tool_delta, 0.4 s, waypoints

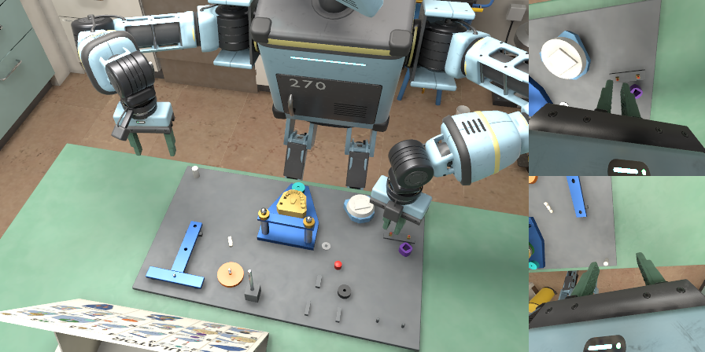R -280 758 715, 0 100 0, -100 0 7, 67. L 242 887 580, 0 100 0, 83 0 -56, 15. Base. Camera 1843, -4 77 64, 100 5 0

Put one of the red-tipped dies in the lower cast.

R500500500 L497501521 B499500500
